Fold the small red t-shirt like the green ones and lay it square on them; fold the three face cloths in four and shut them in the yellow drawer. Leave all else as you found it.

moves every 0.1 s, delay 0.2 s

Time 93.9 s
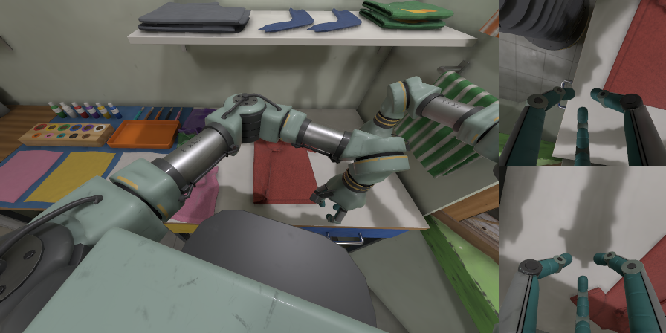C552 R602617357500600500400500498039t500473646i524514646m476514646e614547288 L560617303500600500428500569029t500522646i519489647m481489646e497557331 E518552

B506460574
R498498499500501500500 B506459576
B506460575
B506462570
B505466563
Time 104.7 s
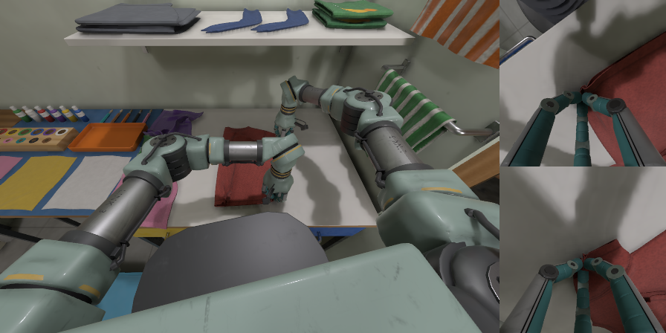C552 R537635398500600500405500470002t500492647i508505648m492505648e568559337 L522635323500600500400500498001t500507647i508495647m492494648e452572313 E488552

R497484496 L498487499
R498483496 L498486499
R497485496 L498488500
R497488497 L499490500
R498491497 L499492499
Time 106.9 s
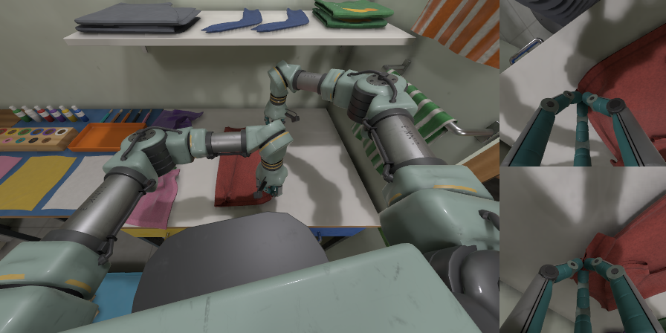C552 R524620396500600510404503471002t500492647i508505648m492506648e569549337 L517626323509600500400509498001t500507647i508495647m492495648e443569313 E488552

R474493496507502500500 L489496498500500493500
R474495496507502500500 L489497498500500493500
R475497496506502500500 L488499498500500492500
R475499497505503501500 L487500498500500491500
R475502496504504501500 L486502498500500490500
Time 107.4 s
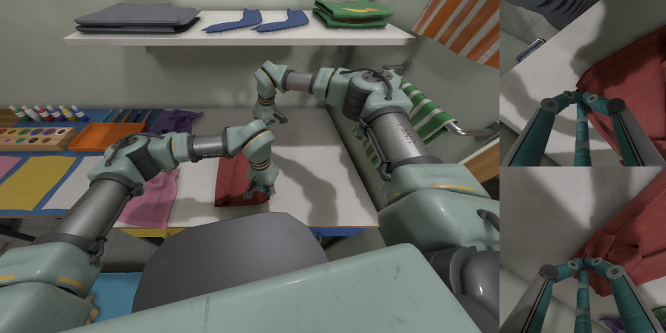C552 R513617395500598519404505473002t500492647i508505648m492506648e566548338 L514624323519598501402519498001t500507647i508496647m492495648e434572312 E488552

R475505496503504501500 L485503498500500489500
R476507496503504501500 L485505498500500489500
R478509496503504501500 L485506498500500489500
R479512496502505502500 L486508498501500490500
R481514496502505502500 L487509499501500491500
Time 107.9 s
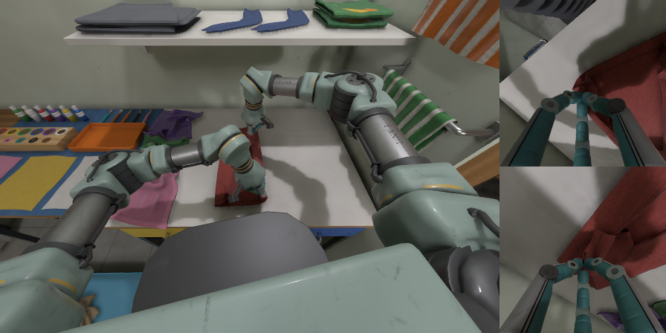C552 R502620394500597525402505480002t500492647i508505648m492506648e559550338 L508626323536593501407536498001t500507647i508496647m492495648e421581306 E488552

R483514497501504501500 L488509498501500492500
R487512497501503501500 L490508499500500493500
R490510498501502501500 L492506498500500495500
R493506498501502501500 L495504499500500496500
L498502499
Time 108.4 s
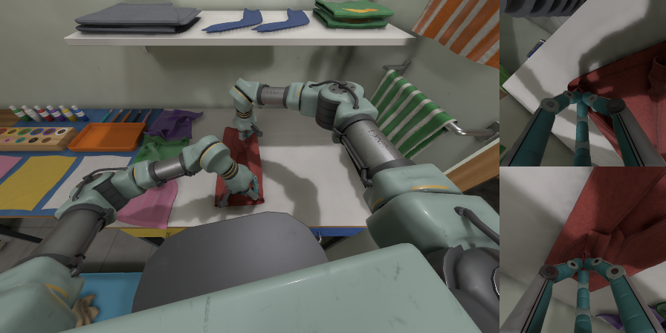C552 R494626393499596527401503486002t500492647i508505648m492506648e552555339 L503630322548588501412548498001t500507647i508496647m492495648e410590298 E488552

R499500498
hold
L500499499
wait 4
R501499499 L501499499
hold
hold
hold
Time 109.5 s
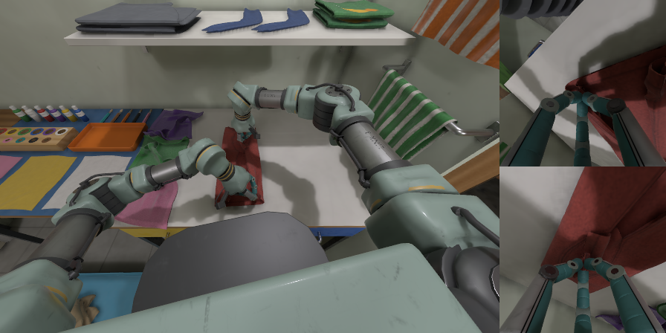C552 R492628393499596528401503487002t500492647i508505648m492506648e551556338 L502631322550586501414550498001t500507647i508496647m492495648e408592296 E488552

hold
R500498499
hold
R499499499 L499499498
R499502499499500500500 L496500498500500498500
R498504498 L494501497
R497505498499500500500 L493502497500500497500
R498503499499500500500 L495501497
hold
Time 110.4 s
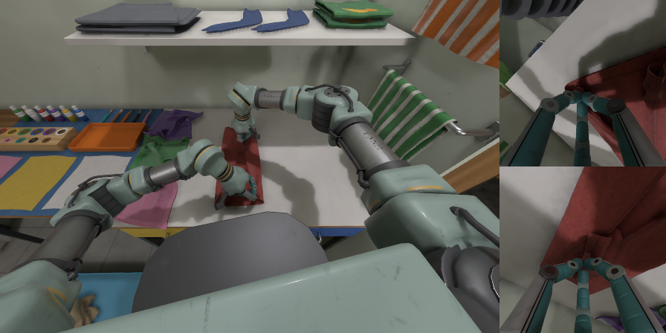C552 R492629394499596527401503487002t500492647i508505648m492506648e550557338 L501632322552586501414552498001t500507647i508496647m492495648e407593295 E488552

hold
hold
hold
R500499499t500522486i473483478m527483478 L500499499500500505500t500478486i474515479m527517478
R499499499499500500500t500510492i485490488m515490488 L500499499500500509500t500489492i485508488m516510487
Rt500494497i503501496m498500496 L500498499500500513500t500505498i501499497m499501497
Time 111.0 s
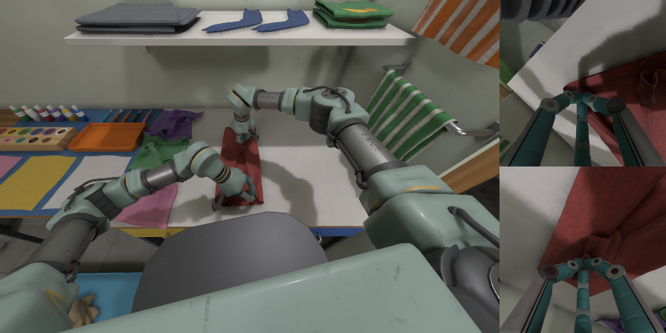C552 R492630394499597526401503487002t500492647i508505648m492506648e549558338 L500632322553585501415553498001t500507647i508496647m492495648e405594293 E488552

R499499498499500500500t500486499i512506499m489506499 L500498499500500513500t500512499i509494499m491496499
R499499498t500485500i513508500m487508500 L500498499500500509500t500513500i510493501m490495500
Ri512507502 Li510493502m490494501
Rt500496501i505503501m495503501 Lt500504501i504497501m496497501
Lt500500501i501500500m499499500
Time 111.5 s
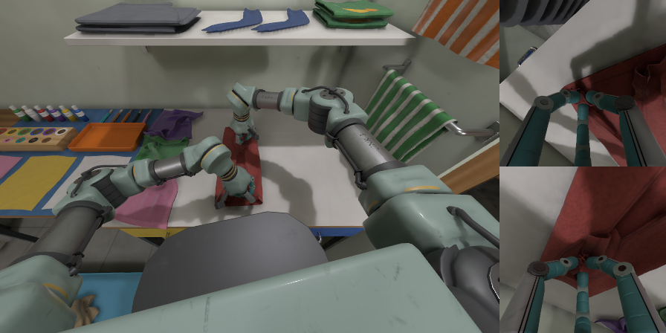C552 R491630393499597525401502487014t500483645i513507645m488507645e548558338 L499632322540592501408540498011t500514646i511494645m489494646e410587300 E488552

Rt500502500i496498499m504498499 Lt500499500
Rt500507497i490494496m509495496 Lt500499500
Rt500509496i487493494m512493494
Rt500506498i492495497m507495497
Rt500501500i499499500m501499500
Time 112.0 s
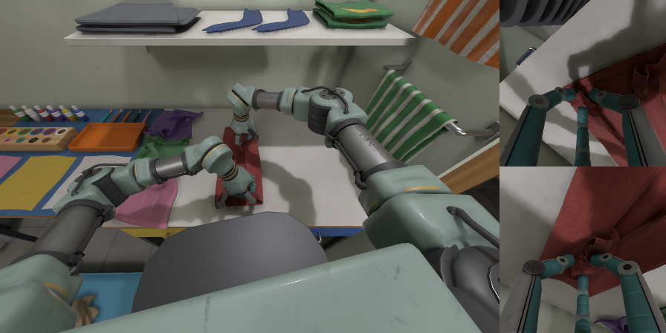C552 R491630393499597525401502487025t500478646i517510646m483510646e548558338 L499632322538593501408538498024t500520647i518490646m482490646e411587300 E488552

Rt500498501i503502502m497501502
Rt500498501i504502502m497502502
Rt500498501i503502502m497502502
Rt500498502i503502502
Rm498502501
Ri502501501m498501501
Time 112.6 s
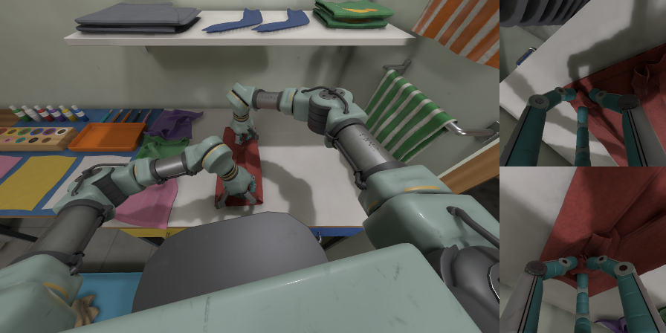C552 R491630393499597525401502487018t500481645i514508645m486508645e548558338 L499632322538592501408538498024t500520647i518490646m482490646e411587300 E488552

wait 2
R497499498 L499500499500500504500
R493499498 L498500499500500508500
R488499497 L497501499500500512500
R486499497 L495501499500500515500
R484500497 L493501499500500514500
R484500497501500501500 L490500499500500511500
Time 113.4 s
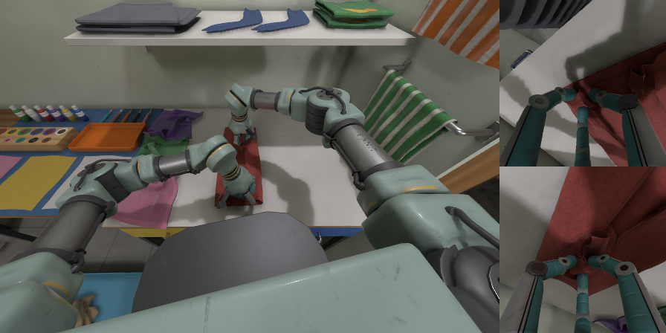C552 R489630393499597525401502487021t500480646i515509646m484509646e545558338 L498633322530595501405530498024t500520647i518490646m482490646e413583303 E488552

R484499497502500502500 L486500499500499507500
R483498496503500502500 L484499498500500504500
R484498497503500502500 L483498498500500503500
R484499497503499502500 L484499498500500503500
R486499497503499502500 L485499499500500503500
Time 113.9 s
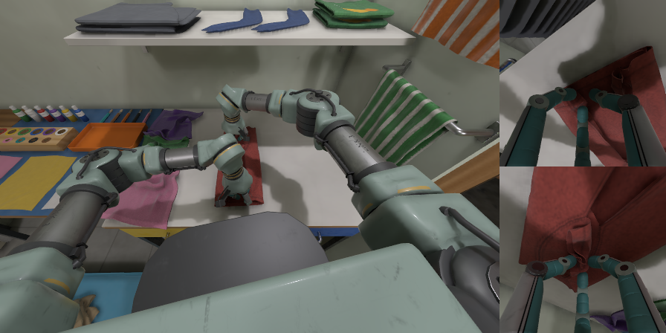C552 R482631393498597526401501487021t500480646i515509646m484509646e540559337 L494634321516599501401516497024t500520647i518490646m483490646e416577306 E488552

R488499497502500502500 L487499499
R491498498502500502500 L490498499500500502500
R494498498 L494499499
R497498498 L497499499
hold
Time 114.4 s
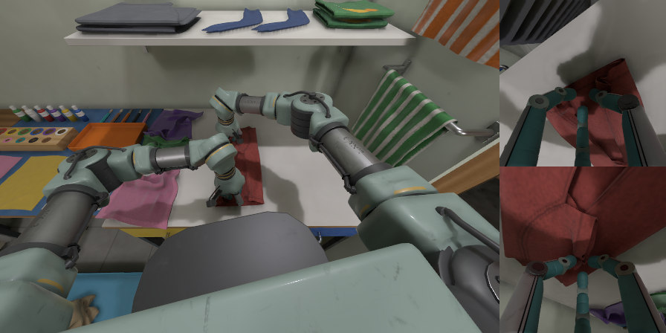C552 R476631392495595529401499487021t500480646i515509646m484509646e537560337 L487633321512599501401512497024t500520647i518490646m483490646e412575305 E488552

hold
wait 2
R503490494 L497490500500500501500
R507481487 L494481500500501502500
R515474479499497499500t500497500i504502501m496502501 L489473500500503503500
R523474473498494498500 L487473499500507503500
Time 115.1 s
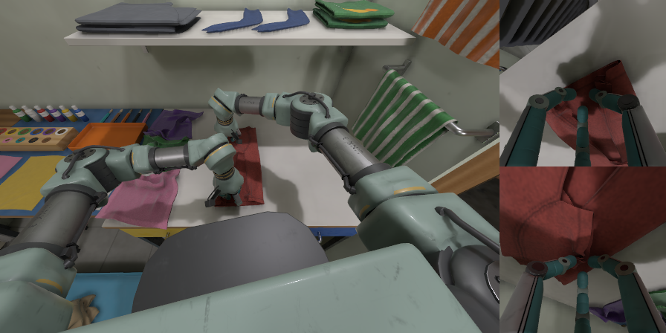C552 R474630391494595530401498486021t500480646i515509646m484509646e537560337 L485633321510599500401510497024t500520647i518490646m483490646e411575305 E488552

R531478470496490497500 L485477499500512503500
R536484468495486496500i502501500 L485483498501517503500
R540488467494484495500m499501500 L484487497501519503500
R541489467494483495500 L484488497501520502500
R541490467494484495500 L484489497501520502500
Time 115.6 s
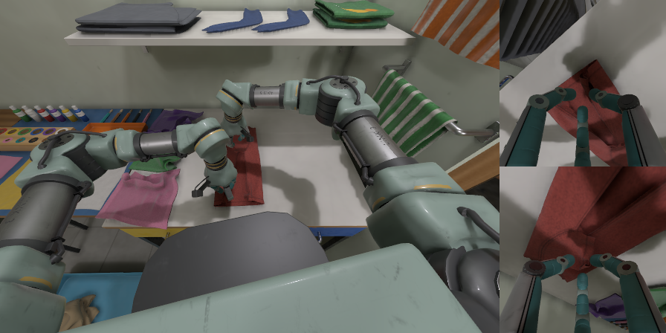C552 R485620380494596526403501476028t500477646i519511647m481511647e553551339 L479623321506600500401506511024t500520647i518490646m483490646e407564306 E488552

R540490467494484495500 L484489497501520502500
R540490466494484494500 L484489497500520502500
R539490467494484494500 L484489498500520502500
R536491470494485495500 L485490498500518502500
R531492475495487496500 L488491497501515502500
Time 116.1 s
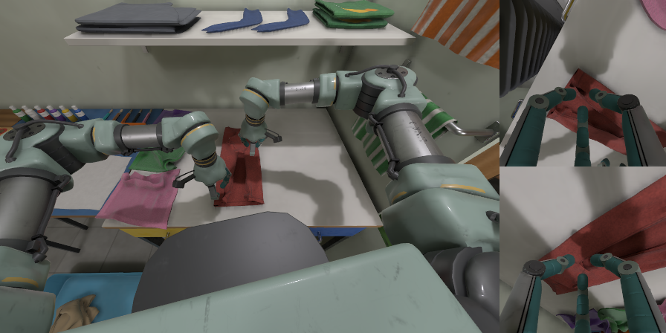C552 R504616365496599517413505451029t500477646i519511647m480511647e572545336 L472618320503600500409503542024t500520647i518490646m483490646e402556304 E488552

R523494481496490497500e518490493 L491493498501511501500
R516495486497493498500 L494495498500508501500
R508497492 L496497499
R503498496 L498498499500502500500
hold
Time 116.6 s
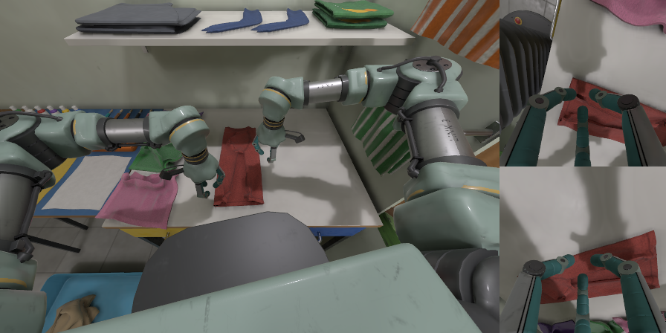C552 R517613354499600509424505435029t500477646i519511647m480511647e584540333 L466615320500600500421500561024t500520647i518490646m483490646e398551302 E488552

hold
hold
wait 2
R499499500
hold
hold
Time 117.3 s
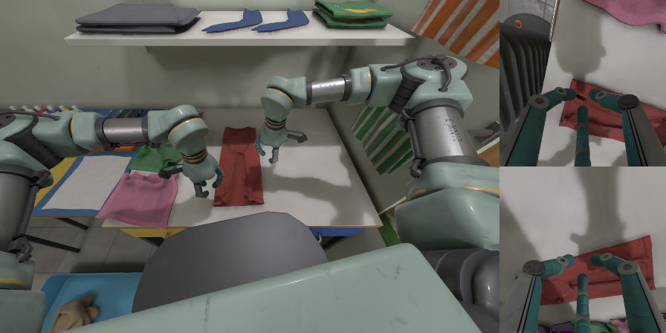C552 R518613354499600508425505434029t500477646i519511647m480511647e585540332 L466615320500600500422500562024t500520647i518490646m483490646e398551302 E488552

hold
B499500499
B492504492
R500498498 B478510479
B464517464
B454522455
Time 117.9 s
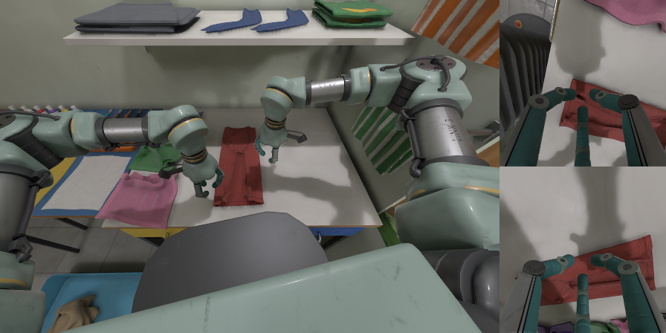C553 R517614353499600508425505434029t500477646i519511647m480511647e584540331 L466615319500600500422500562024t500520647i518490646m483490646e398551301 E488552

B451524452
B454521456
B465516465
B479510479
hold
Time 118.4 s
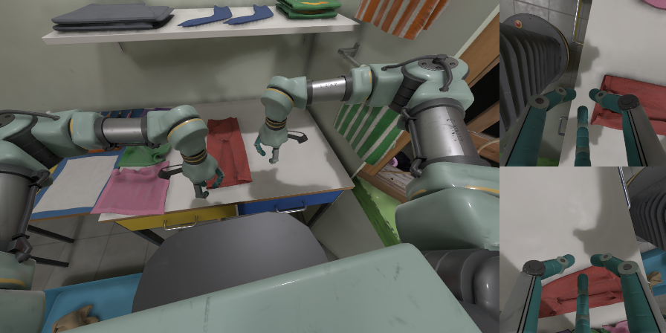C552 R518612354499600509425506434029t500477646i519511647m480511647e585540334 L466614320500600501422500562024t500520647i518490646m483490646e398551304 E488552

hold
hold
hold
hold
hold
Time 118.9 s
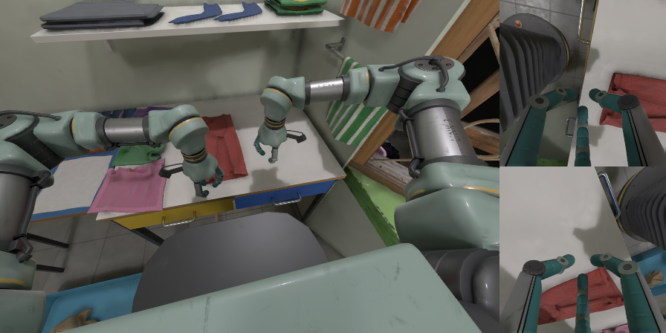C553 R517614354500600508425505434029t500477646i519511647m480511647e584540332 L466615320500600499422501562024t500520647i518490646m483490646e398551301 E488552

hold
hold
hold
hold
hold
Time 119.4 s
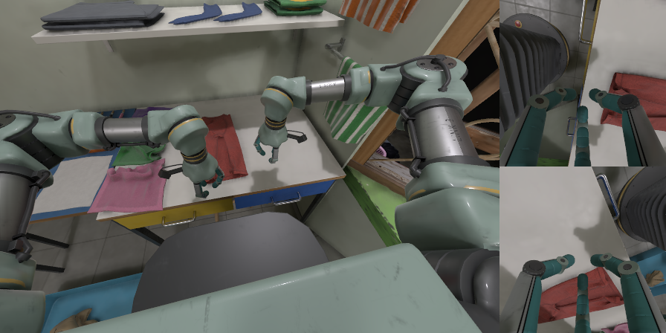C552 R517613354499600509425505434029t500477646i519511647m480511647e585540332 L466614320500600500422500562024t500520647i518490646m483490646e398551302 E488552

hold
E501500
E514497
E534494
E550492
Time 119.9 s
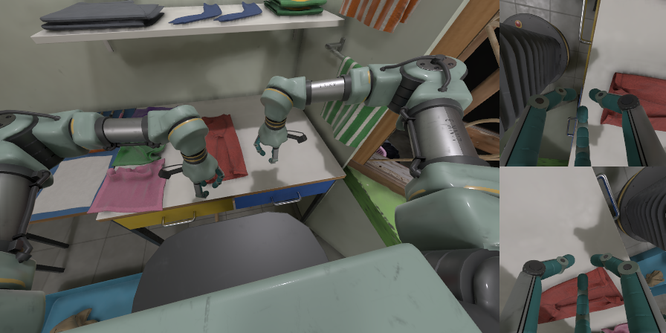C552 R518613354499600509425505434029t500477646i519511647m480511647e585540332 L466615320500600500422500562024t500520647i518490646m483490646e398551302 E488552

E547492
hold
hold
hold
hold
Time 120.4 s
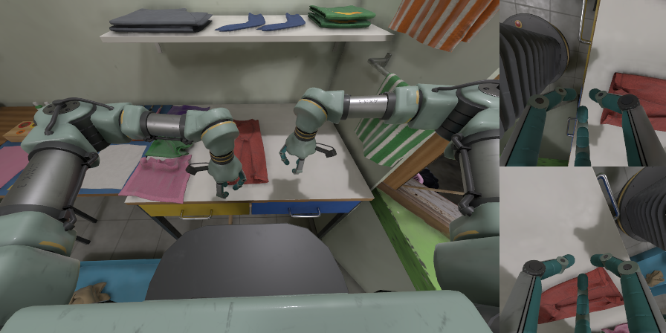C550 R540614348501600508414505450029t500477646i519511647m480511647e602540314 L483615324500600500435500576024t500520647i518490646m483490646e413551320 E499550

hold
hold
hold
hold
R496500499500496500500t500498500i502501500m498501500 L499500502500502500500t500505500i504497500m496498500
R493502500499492500500 L498501505500505500500
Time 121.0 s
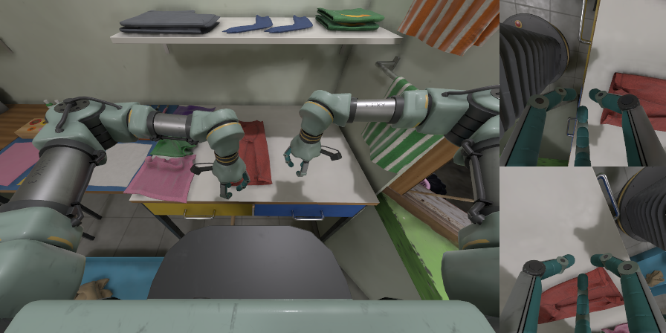C550 R542614347501600508413505451029t500477646i519511647m480511647e604540312 L485615324500600500437500577024t500520647i518490646m483490646e415551321 E500550

R488504500499487499500t500498500 L498503510500509500500
R485505500499483499500i501501500 L497505512500511500500i502499500
R483505500499481499500 L497505514500512500500
R483506500498480500500 L497505514501512500500
R483506500498481500500 L497505514501512500500
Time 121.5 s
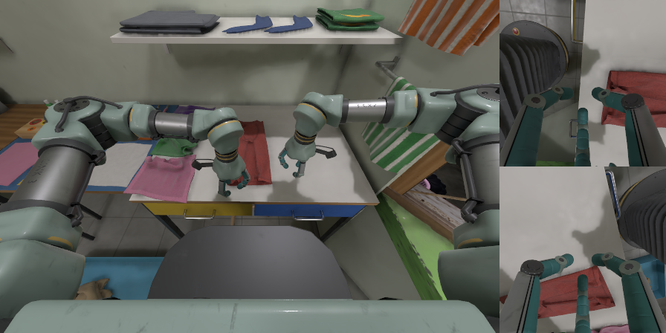C550 R538616347501600507423505437034t500475646i521512647m478512647e601541314 L484617328500600500446500584033t500525647i522487646m479488646e415551321 E500550

R483506500499481499500 L498505514500512500500
R483506500499481499500 L498505514500512500500
R483506500499480499500 L497505514500513500500
R483506500499480500500 L497505513501513500500
R483505500499480500500 L497505514501513500500
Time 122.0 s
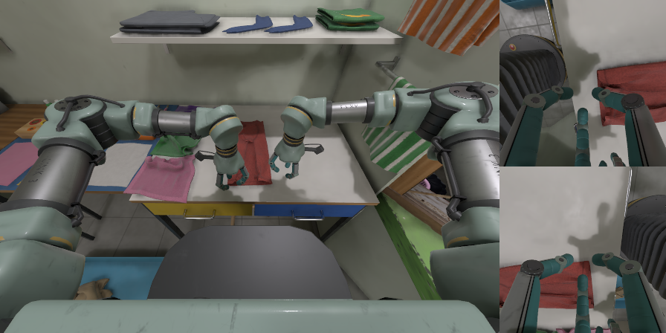C550 R530619348500600505446504416034t500475646i521513647m478512647e594542318 L483620335500600500463500593034t500525647i522487646m479488646e415551321 E500550

R483505500498481500500 L498505514500512500500
R483505500498481499500 L498505514500512500500
R483506500499481499500 L498505514500512500500
R483506500499481499500 L497505514501512500500
R485505500499483500500 L497504512500511500500
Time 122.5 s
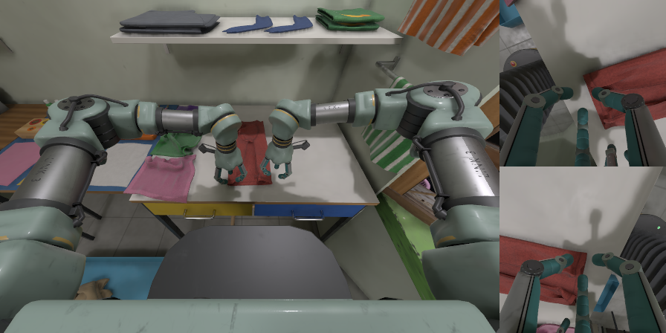C550 R523622348500600502474502403034t500475646i521513647m478512647e586543321 L482623342500600500482500598034t500525647i522487646m479488646e416551322 E500550

R487504500499485500500 L498503510500509500500
R491503500499488500500 L499502507500507500500
R493502499500492500500 L499501505501505500500
R497500499500496500500
hold
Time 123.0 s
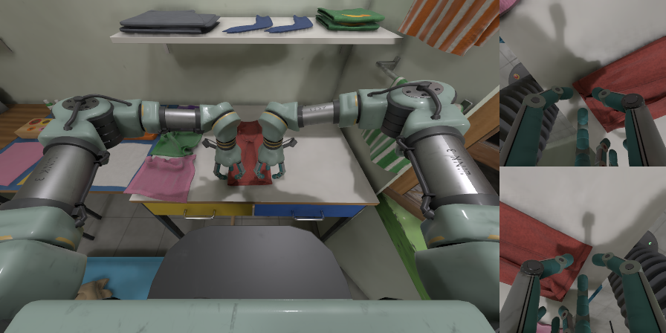C550 R517625348500600500499500400034t500475646i521513647m478512647e579544323 L481625347500600500497500600034t500525647i522487646m479488646e417551322 E500550

L500499499
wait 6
R501502499 L501501499
R501505499 L502504498
R501508500 L503508498
R500510501 L504510498
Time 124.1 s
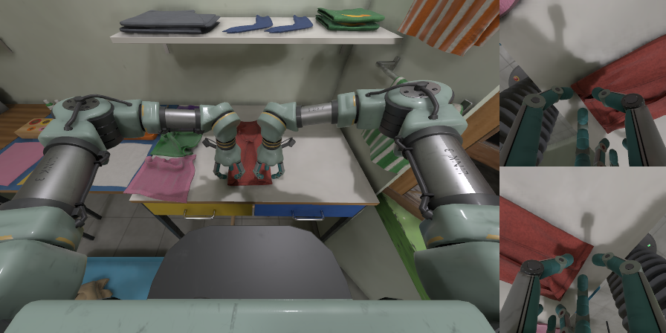C550 R516625348500600500501500400034t500475646i521513647m478512647e578544323 L481625348500600500499500600034t500525647i522487646m479488646e417551322 E500550

R500511501 L504512498
R500512501 L504512498
R501512500 L503512498
R500512500 L501512499
R500511499 L500511499
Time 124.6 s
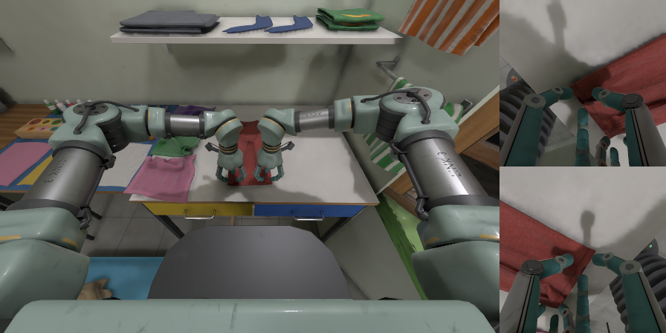C550 R516630349500600500501500400034t500475646i521513647m478512647e578547324 L483630348500600500499500600034t500525647i522487646m479488646e419554322 E500550

R500509499 L500509499
R500507499 L500507499
R500504499 L500504499
R500502499
L500502498
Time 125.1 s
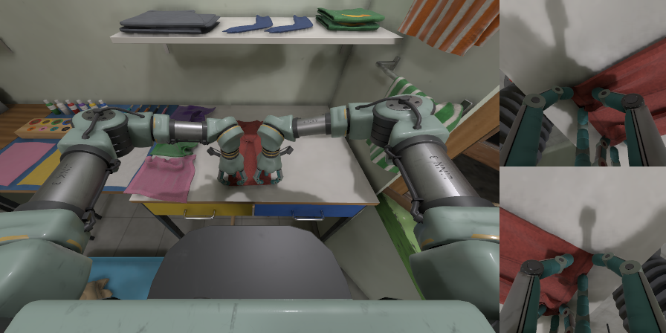C550 R517636349500600500501500400034t500475646i521513647m478512647e577551324 L483635348500600500499500600034t500525647i522487646m479488646e420558322 E500550

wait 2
Rt500503500i497498500m503498500 Lt500496500i497502500m502502500
Rt500504500i496497500m504498500 Li496502500m503502500
L500502499t500496500
R500500499t500504500i496497500m504498500 Lt500496500i496502500m503502500
Rt500504501i496498500m504497500 Lt500496500i496502500m503502500
